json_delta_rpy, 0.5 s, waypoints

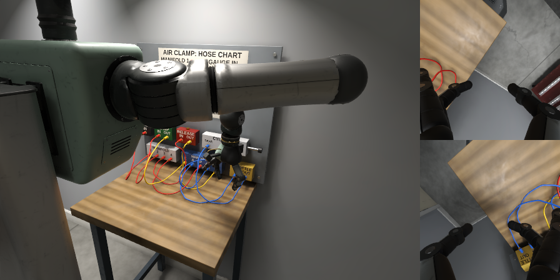R 358 -281 178, 1 2 -100, 49 87 2, 62, tips 0 -40 138, 23 103 129, 0 39 140, -23 103 129. L 307 338 153, 0 0 -100, -52 86 0, 62, tips 0 41 138, 23 -103 129, 0 -39 140, -23 -103 129. Base. Camera -295 -495 604, 85 37 -37, 41 -91 3

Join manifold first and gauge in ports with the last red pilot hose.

{"right": {"position": {"x": -1.0, "y": -12.2, "z": -2.7}, "rotation": {"roll": -1.0, "pitch": 0.6, "yaw": -0.5}, "thumb": {"thumb_x": 0.0, "thumb_y": -0.2, "thumb_z": 0.6}, "index": {"index_x": 0.0, "index_y": 0.0, "index_z": 0.3}, "middle": {"middle_x": 0.0, "middle_y": -0.1, "middle_z": 0.1}, "ring": {"ring_x": 0.0, "ring_y": -0.1, "ring_z": 0.1}}, "left": {"position": {"x": 0.2, "y": 0.2, "z": 0.0}, "rotation": {"roll": -0.1, "pitch": 0.0, "yaw": 0.0}, "thumb": {"thumb_x": 0.0, "thumb_y": -0.7, "thumb_z": -0.3}, "index": {"index_x": 0.0, "index_y": -0.1, "index_z": 0.2}, "middle": {"middle_x": 0.0, "middle_y": 0.5, "middle_z": -0.2}, "ring": {"ring_x": 0.0, "ring_y": 0.6, "ring_z": 0.0}}}
